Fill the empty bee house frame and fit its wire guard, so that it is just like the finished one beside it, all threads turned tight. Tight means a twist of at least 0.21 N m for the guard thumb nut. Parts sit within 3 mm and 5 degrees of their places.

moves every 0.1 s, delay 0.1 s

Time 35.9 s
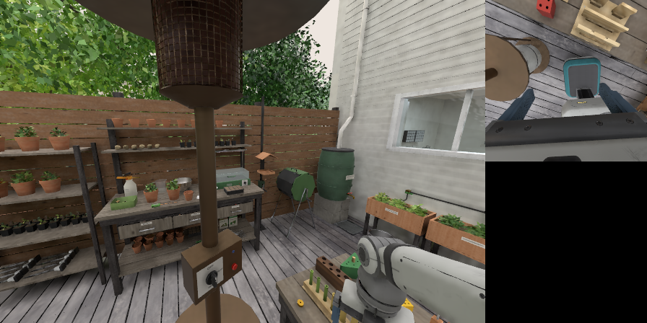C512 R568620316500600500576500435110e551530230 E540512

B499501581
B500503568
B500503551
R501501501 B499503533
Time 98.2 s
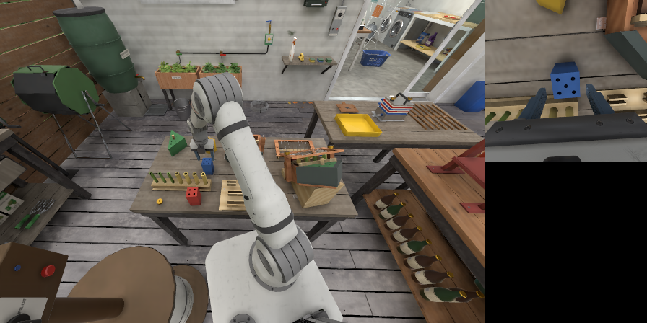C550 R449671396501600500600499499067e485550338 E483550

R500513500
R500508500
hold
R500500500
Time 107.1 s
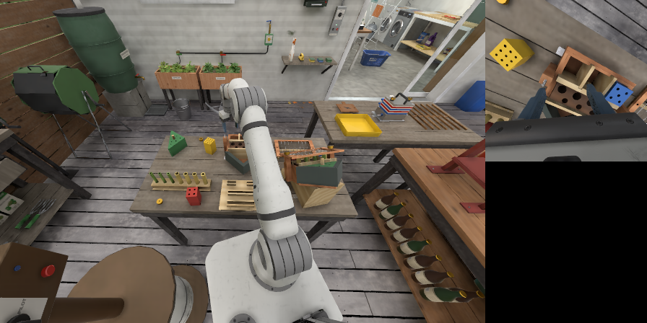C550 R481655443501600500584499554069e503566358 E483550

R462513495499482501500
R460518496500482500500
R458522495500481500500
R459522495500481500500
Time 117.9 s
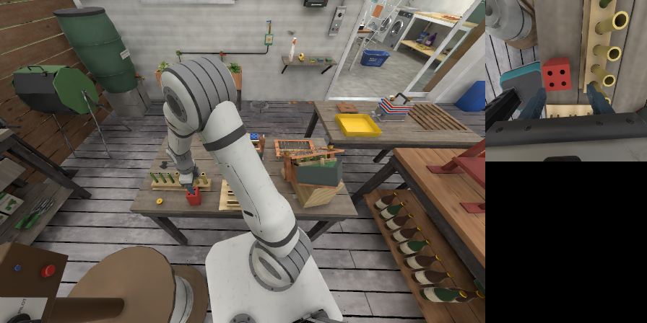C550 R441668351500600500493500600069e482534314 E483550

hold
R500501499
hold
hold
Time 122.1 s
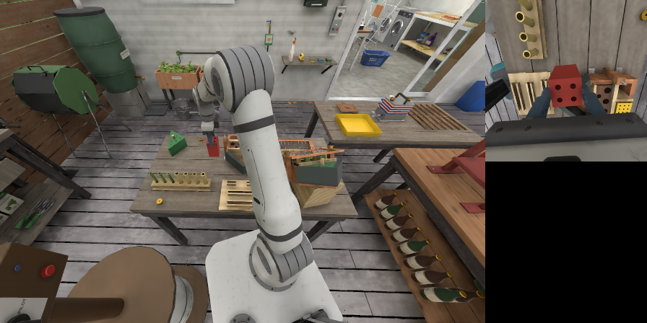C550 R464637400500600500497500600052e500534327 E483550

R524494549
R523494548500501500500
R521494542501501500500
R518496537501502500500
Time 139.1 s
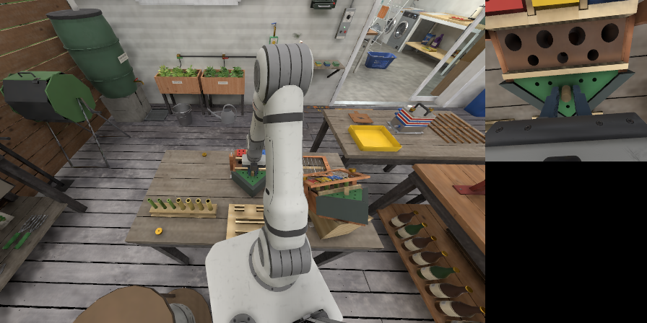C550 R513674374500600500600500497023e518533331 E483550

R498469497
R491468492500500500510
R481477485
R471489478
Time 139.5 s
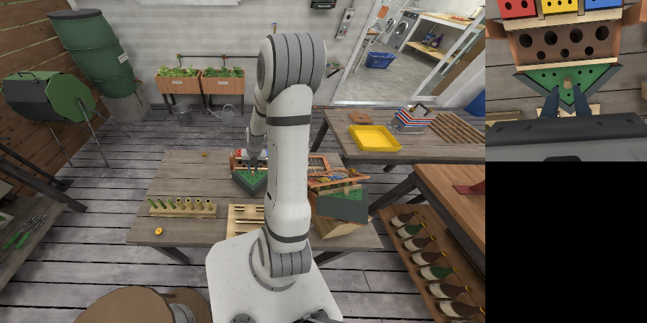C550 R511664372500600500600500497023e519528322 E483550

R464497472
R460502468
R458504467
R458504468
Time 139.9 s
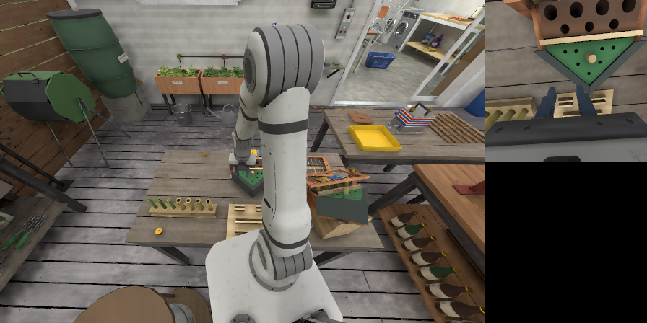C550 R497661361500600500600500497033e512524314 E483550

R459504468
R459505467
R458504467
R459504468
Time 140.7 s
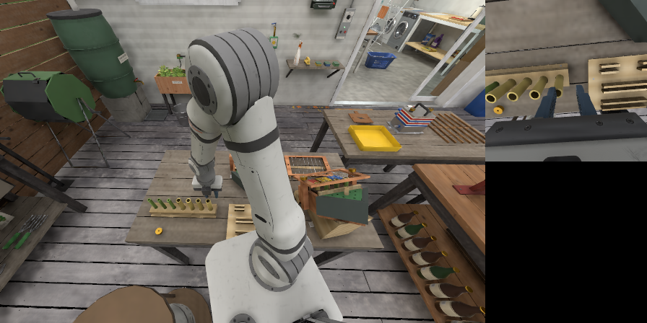C550 R465665335500600500600500498033e496524304 E483550

hold
hold
hold
hold
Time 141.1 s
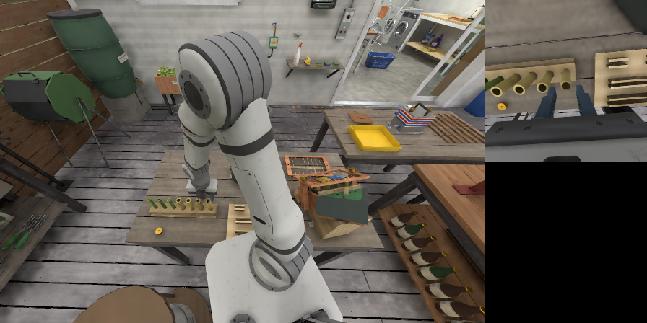C550 R461665333500600500600500497033e494525303 E483550

R500505500
R500510500
R500516501
R500519500
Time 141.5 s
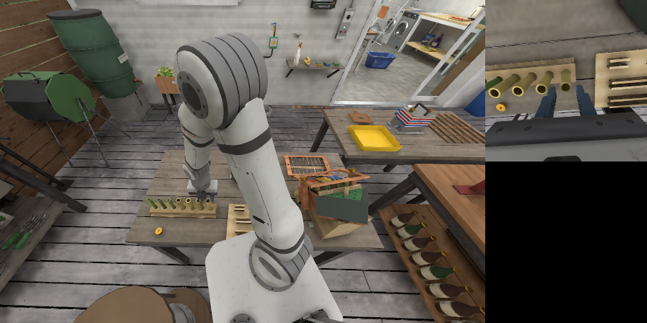C550 R461667333500600500600500497033e492526304 E483550

R500517500
R500512500
R500506500
R500502500
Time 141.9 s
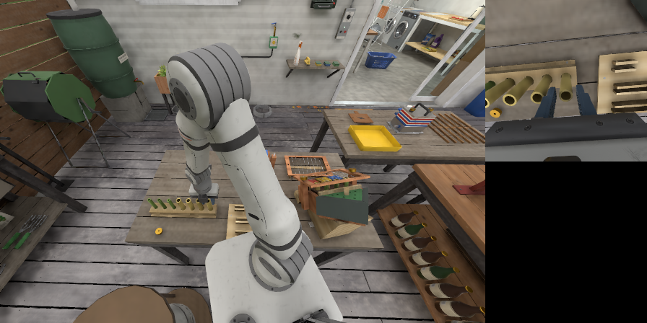C550 R461674333500600500600500497033e487529309 E483550

hold
R500500500500500500483
hold
hold
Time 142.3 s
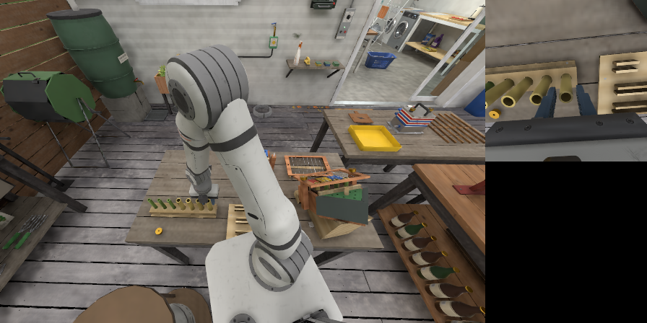C550 R461674333500600500600500497027e487530309 E483550

hold
hold
R500500500500500500494
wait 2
R500492500
R500483500
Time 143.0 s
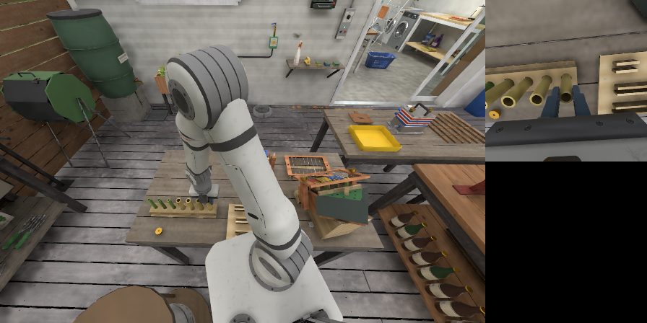C550 R461674333500600500600500497021e487530309 E483550

R501470500
R504460503
R513461511
R523468520
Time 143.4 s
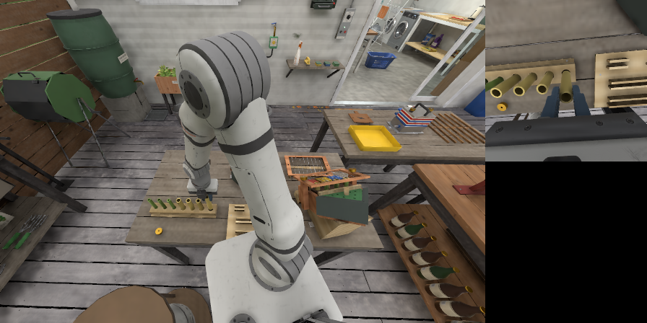C550 R462663334500600500600500497021e496524302 E483550

R532478529
R538485533
R540488535
R540488536
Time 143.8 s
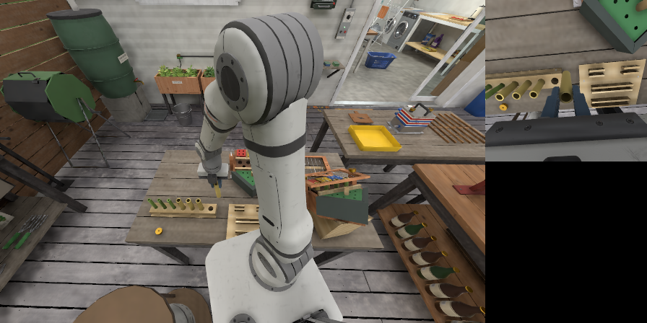C550 R474652344499600499600501497021e507520299 E483550

R541488536
R541488535
R541488535
R540489536
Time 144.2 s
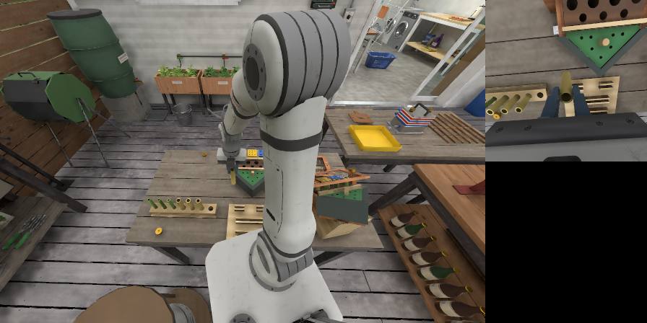C550 R491647359499600499600501497021e514520302 E483550

R541491536
R541493536
R541495536
R541497537
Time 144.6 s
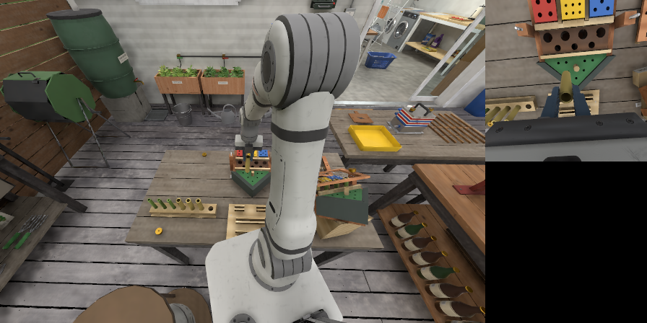C550 R510643376499600499600501497021e521522310 E483550

R541500536
R539503534
R530513527
R520522518
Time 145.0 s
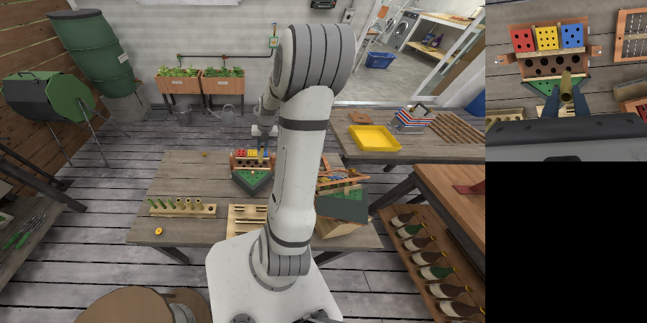C550 R525643389499600499600501497021e525525318 E483550

R510524510
R504519503
R500510500
hold
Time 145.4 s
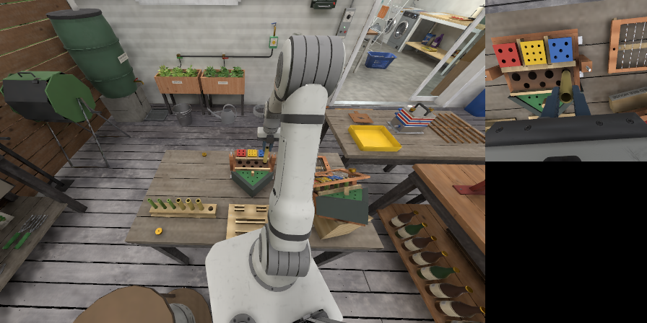C550 R531651394500600499600500497021e528530326 E483550

hold
hold
R500502500500499500500
R500504500
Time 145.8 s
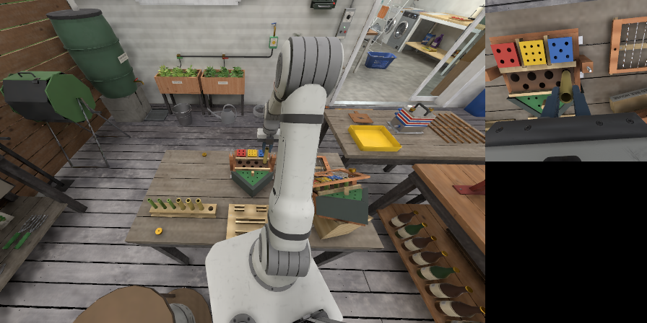C550 R531652394500600500600500497021e528530327 E483550

R500506500
R500507500
R500512500
R500517500
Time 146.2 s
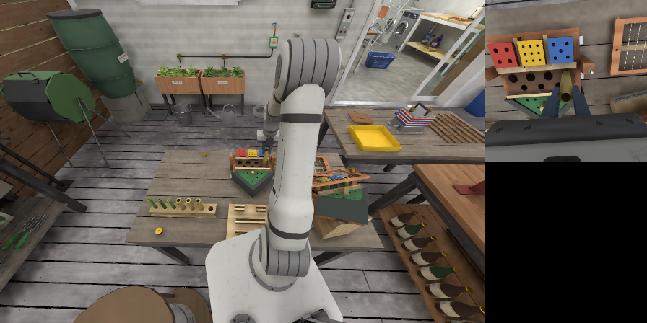C550 R531655394500600500600500498021e528531328 E483550

R500523500
R500526500
R500528500
R500527500
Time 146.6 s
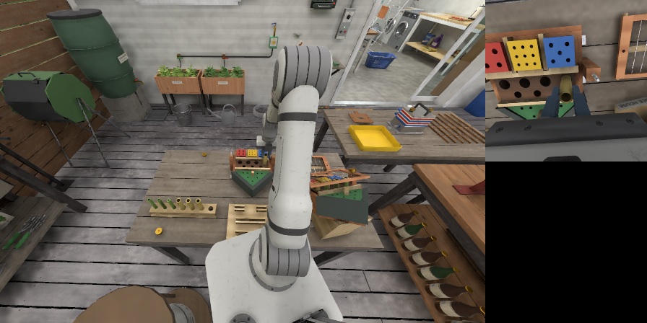C550 R531665394500600499600500498021e528535334 E483550

R500521500
R500514499
R500507499
hold
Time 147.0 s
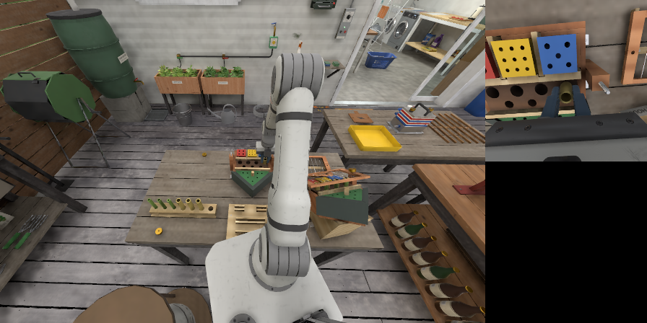C550 R531673394500600499600500498021e528540339 E483550

hold
R500500500500500500510
R500500500500500500508
hold
hold
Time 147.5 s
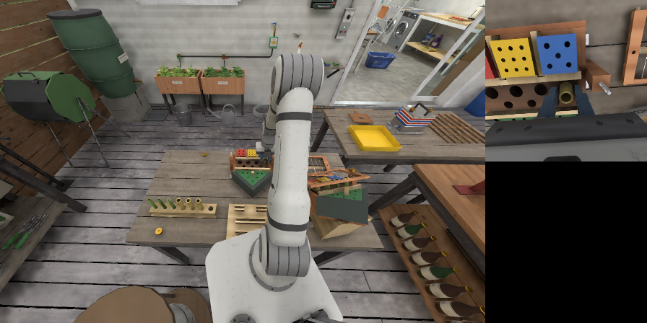C550 R531674394500600499600500498031e528540340 E483550

R500496500
R500489500
R499478499
R498467498
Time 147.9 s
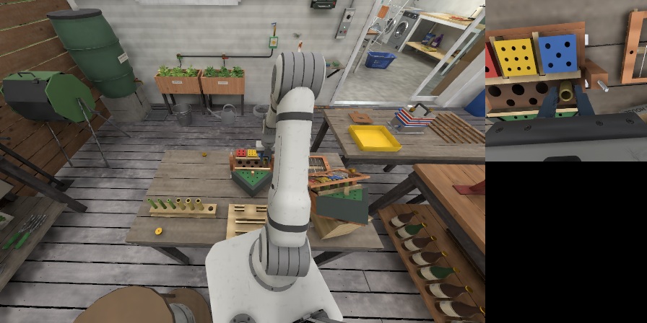C550 R531670394500600499600500498029e528539338 E483550

R492466493500500500504
R482475486
R471487479
R463496473
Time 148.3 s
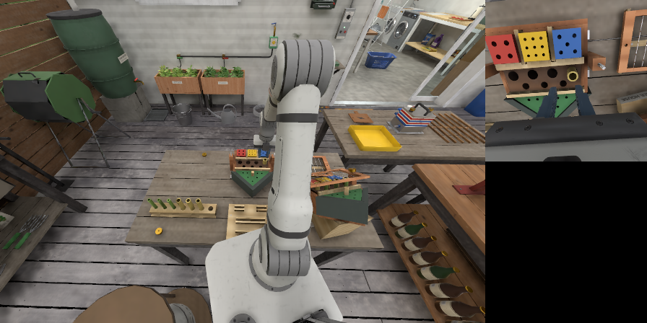C550 R525659390500600500600500498033e526532329 E483550

R458502469
R457504467
R457504468
R457504468
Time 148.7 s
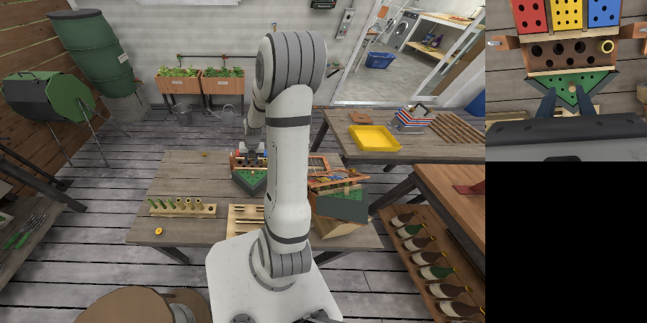C550 R508659377500600500600500498033e518528322 E483550

R457504468
R457504467
R457504467
R457504468
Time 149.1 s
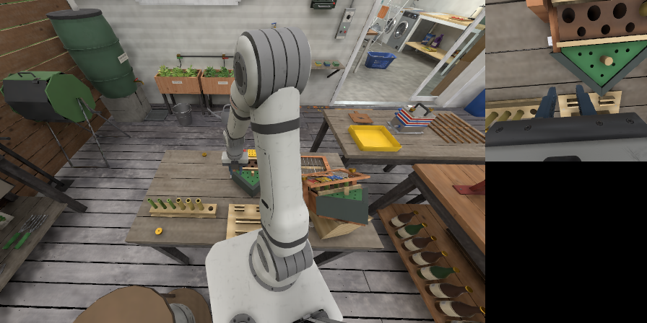C550 R490661363501600500600499498033e510526316 E483550

R457504468
R457504468
R457504468
R457504468
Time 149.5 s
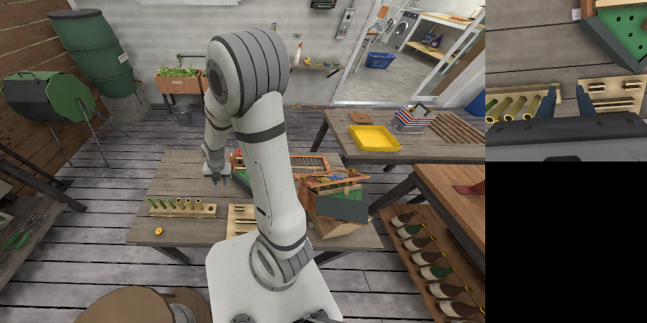C550 R472663350501600500600499498033e501525310 E483550

R458504469
R460504471
R467503476
R476502483
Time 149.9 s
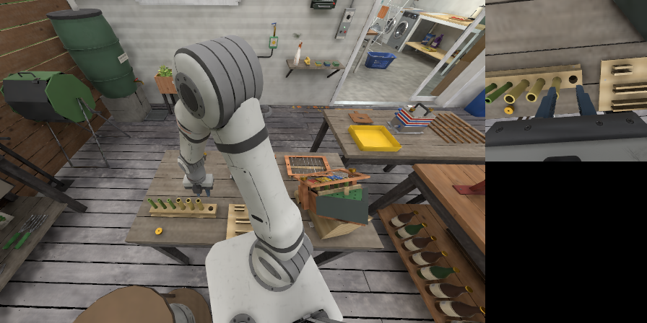C550 R455664337501600500600499498033e492526305 E483550

R487501490
hold
R499500500
hold
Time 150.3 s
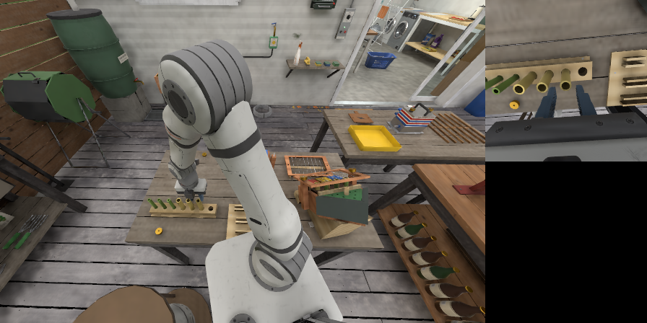C550 R450665333500600500600500498033e488527303 E483550

hold
hold
R500504500
R500510500
R500516500
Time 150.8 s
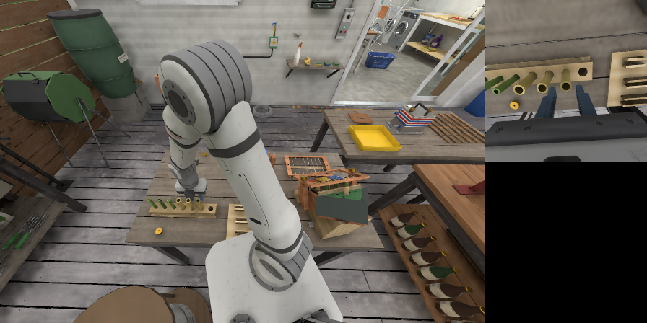C550 R450666333500600500600500498033e486528305 E483550

R500519500
R500517500
R500513500
hold
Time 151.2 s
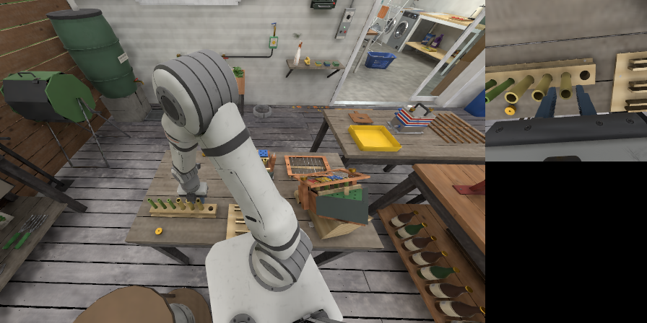C550 R450673333500600500600500498033e483531308 E483550

R500502500
hold
R500500500500500500483
hold
hold
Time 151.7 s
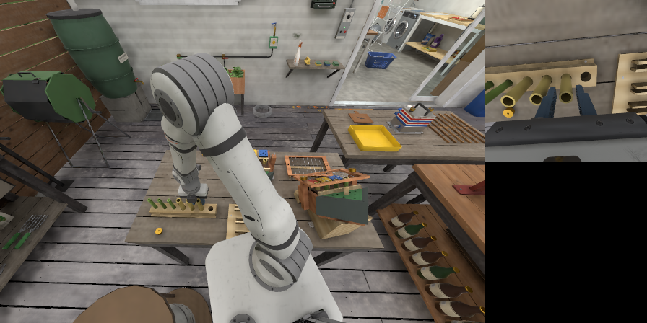C550 R450674333500600500600500498033e481532309 E483550

hold
hold
hold
R500499500500500500494
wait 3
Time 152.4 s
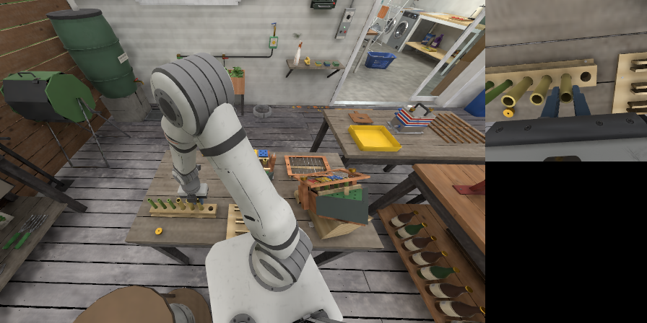C550 R450674333500600500600500498021e482532309 E483550

R500493500
R500483500
R501470500
R504461503
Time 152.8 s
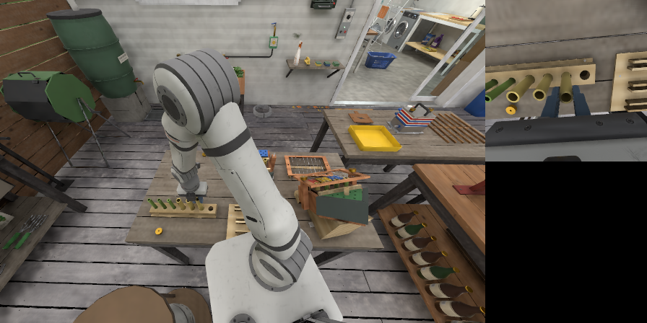C550 R450670333500600500600500498021e484530307 E483550

R513462511
R523470519
R532481528
R537488534
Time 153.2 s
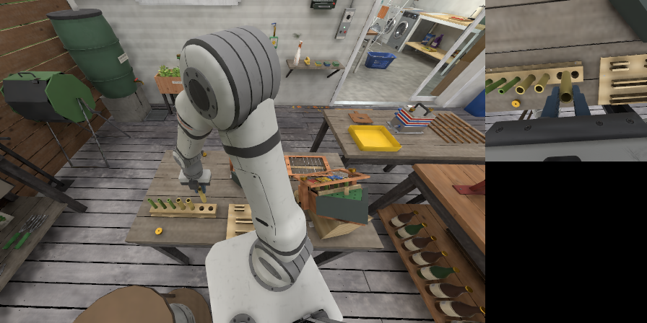C550 R457655339500600499600500498021e496523301 E483550

R540491536
R541492536
R541492536
R541492536
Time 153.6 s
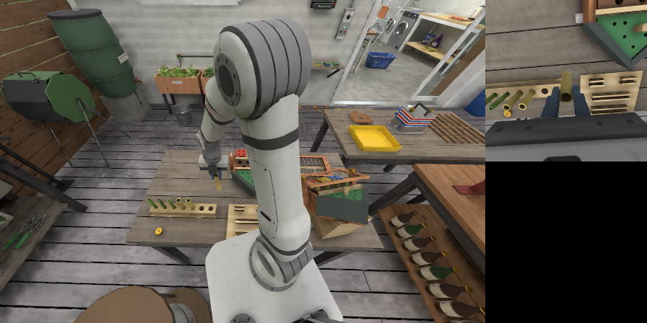C550 R473651354499600499600501498021e505522304 E483550

R541492536
R541492536
R541492537
R541492537
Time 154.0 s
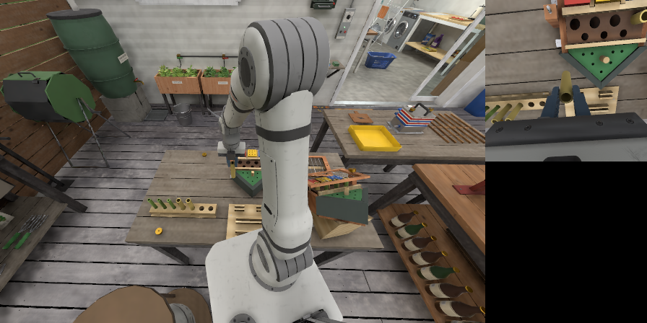C550 R491648369499600499600500498021e512522308 E483550

R541492536
R541492536
R540493535
R537496533
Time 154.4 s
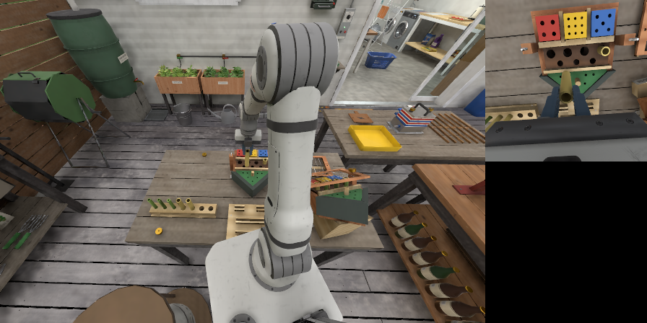C550 R508644384500600499600500498021e518524315 E483550

R529507526
R520518517
R510522509
R504518503
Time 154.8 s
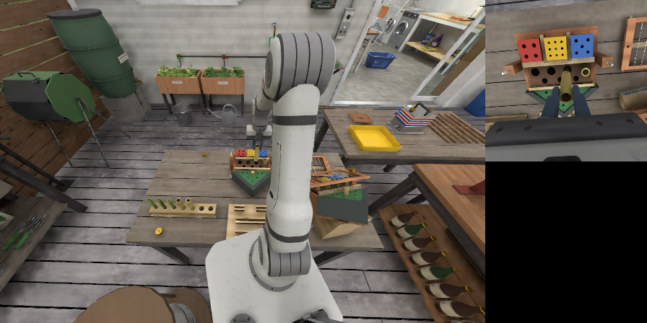C550 R519648394500600499600500498021e523528323 E483550

R500510500
hold
hold
hold
R500501500500501500500
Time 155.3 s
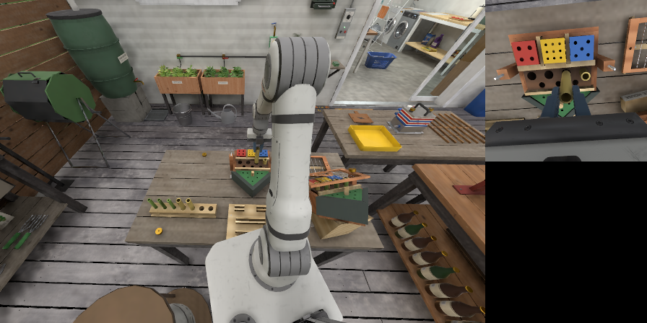C550 R519652394500600499600500498021e523530327 E483550

R500503500
R500506500
R500508500
R500513500
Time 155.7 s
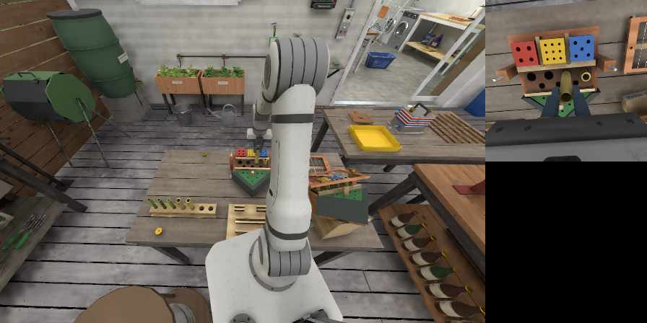C550 R519653394500600499600500497021e523531328 E483550

R500517500
R500523500
R500526500
R500528500
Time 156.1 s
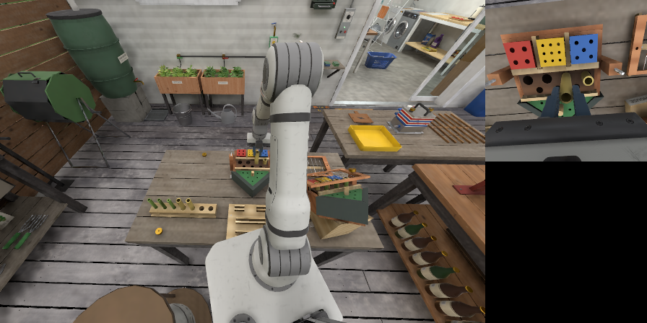C550 R519661395500600499600500497021e522534332 E483550

R500527500
R500521500
R500514500
R500507499
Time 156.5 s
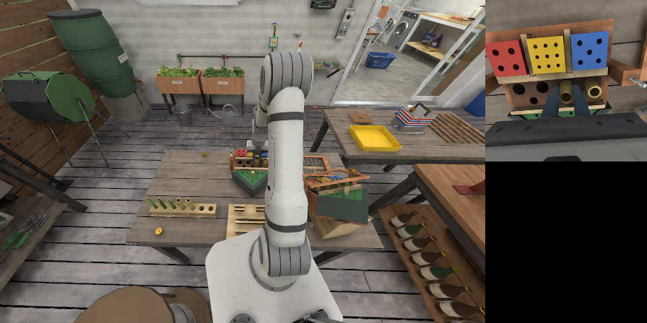C550 R519672394500600499600500497021e522539339 E483550

hold
hold
R500499500500500500510
R500499500500500500508
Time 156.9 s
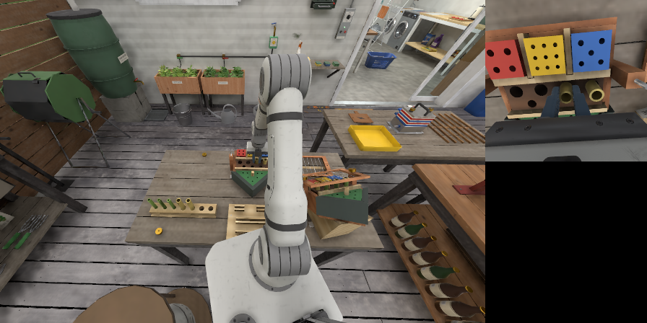C550 R519673394500600499600500497021e522540340 E483550

hold
hold
R500499500
R500492500
R500483499500500500504
